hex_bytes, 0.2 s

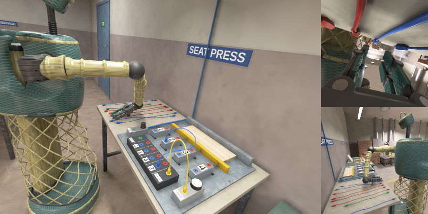R -298 598 1169, -71 26 -66, 68 0 -73, 36. Base. Camera 649, 5 38 92, 99 -12 0

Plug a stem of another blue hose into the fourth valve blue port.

82A7F38427F48007FBCF2800800800
